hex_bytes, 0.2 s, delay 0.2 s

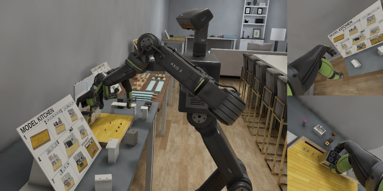R -300 522 1409, 0 100 0, -99 0 15, 45, tips 15 15 124, 24 75 125, 6 75 125, -10 43 56, -22 42 50. L -83 281 856, 1 100 0, 100 -1 2, 73, tips 15 -3 125, 24 -91 126, 7 -91 125, -10 -40 66, -21 -39 60. Base. Camera 598, 1 28 96, 100 -4 0

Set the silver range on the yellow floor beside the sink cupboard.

80780680B800800800B0B7F57C080C7FF82280B80982180E8008008008008008008008008008008008003D4800800800800800800800800800800800800800800800800800800
